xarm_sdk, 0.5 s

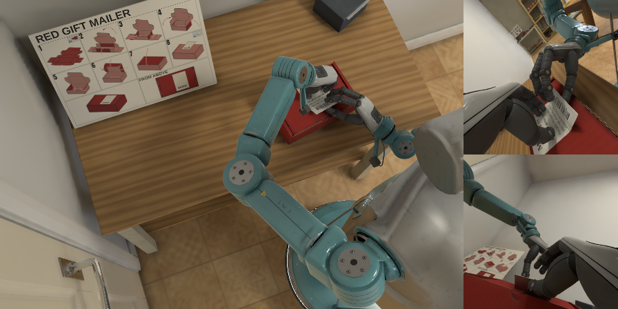R 391 -84 884, 83 46 -31, 42 -16 89, 23, tips 14 24 125, 21 62 126, 4 62 126. L 443 -91 862, 1 -1 -100, 20 98 0, 34, tips 15 -21 124, 21 -70 125, 4 -69 125. Base. Camera 170 458 2139, 21 -19 -96, -64 -77 1
right.set_servo_cartesian([391.3, -84.1, 883.8, 109.3, -19.2, 112.2])
right.set_gripper_position(201)
right.move_thumb(14.1, 24.4, 124.6)
right.move_index(21.2, 62.1, 125.6)
right.move_middle(4.0, 62.1, 125.6)
left.set_servo_cartesian([443.0, -91.3, 862.5, -179.8, 0.5, 168.4])
left.set_gripper_position(298)
left.move_thumb(15.2, -21.2, 123.9)
left.move_index(21.0, -70.4, 125.2)
left.move_middle(4.4, -69.4, 124.7)
base.move(0.0, 0.0, 0.0)

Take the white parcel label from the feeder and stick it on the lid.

right.set_servo_cartesian([380.7, -82.1, 883.2, 109.3, -19.3, 112.2])
right.set_gripper_position(171)
right.move_thumb(15.7, 27.4, 124.6)
right.move_index(21.2, 61.8, 125.1)
right.move_middle(4.1, 61.7, 124.8)
left.set_servo_cartesian([442.2, -89.3, 847.4, -180.0, 0.1, 168.3])
left.set_gripper_position(303)
left.move_thumb(15.3, -22.7, 124.4)
left.move_index(21.1, -72.3, 126.0)
left.move_middle(3.4, -72.7, 125.6)
base.move(0.1, 0.1, 0.0)
